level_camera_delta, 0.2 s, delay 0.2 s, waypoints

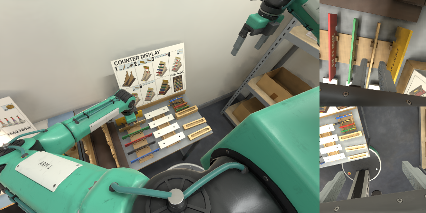R 353 325 494, 0 100 0, 92 0 39, 110. L -125 718 368, 1 100 0, -44 0 90, 22. Base. Camera 1580, 4 83 55, 100 -5 0

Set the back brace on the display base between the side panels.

R499500500 L500530500500500500500 B500500500
